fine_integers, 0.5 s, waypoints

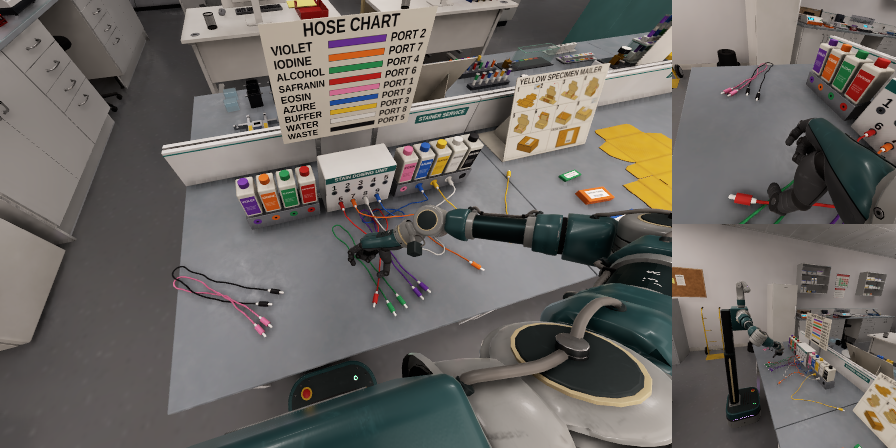R 356 -170 891, -34 30 -89, 66 75 0, 41, tips 15 8 116, 15 85 118, 6 43 74, -10 40 66, -21 39 60. Base. Head -15 56. Camera 121 -24 1512, 54 -14 -83, -26 -97 0
35589,-17020,89070,-9530,-25154,-2248,4087,1532,836,11649,1505,8498,11763,636,4350,7447,-968,3994,6628,-2123,3930,5952,0,0,0,-2618,9784

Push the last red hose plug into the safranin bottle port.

33752,-18081,87570,-6649,-25954,-1383,4085,1526,830,11648,1504,8496,11766,635,4362,7369,-971,3986,6623,-2106,3932,5958,32,-59,-2,-2620,9784
